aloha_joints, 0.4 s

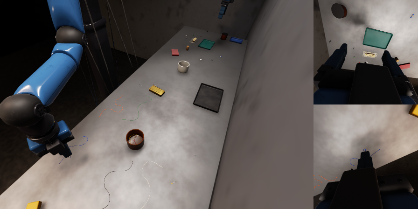R joints 60 13 81 0 -94 -38, 300 -597 915, 0 0 -100, -37 -93 0, 0. L joints 45 50 46 0 -96 -45, 517 655 1061, 0 0 -100, 0 -100 0, 94. Torso joints 831. Base. Camera 648 -638 1399, -29 60 -75, 88 47 4
[0.788, 0.867, 0.808, 0.000, -1.676, -0.788, 1.00, 1.048, 0.232, 1.419, 0.000, -1.647, -0.666, 0.00, 0.831, 0.000, 0.000, 0.000]

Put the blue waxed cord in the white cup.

[0.789, 0.869, 0.804, 0.000, -1.674, -0.789, 1.00, 1.012, 0.184, 1.757, 0.006, -1.893, -0.627, 0.00, 0.831, 0.000, 0.000, 0.000]
